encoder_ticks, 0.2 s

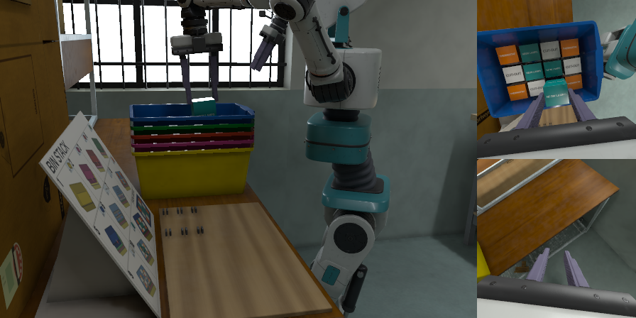R joints 145 73 -106 115 106 -94 57, 425 -327 1209, 45 9 -89, -20 -96 -20, 38. L joints -13 132 24 100 -45 93 -34, 373 351 1168, -9 -5 -99, -84 -54 10, 59. Torso joints 388. Base. Camera -95 1447 1330, 30 -91 -27, -95 -32 2
3695,2881,846,3355,3253,984,2700,38,1904,3544,2325,3181,1542,3107,1663,59,388,0,0,2048

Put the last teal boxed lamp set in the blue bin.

3695,2881,846,3355,3253,984,2700,38,1903,3542,2323,3188,1540,3101,1666,53,388,0,0,2048
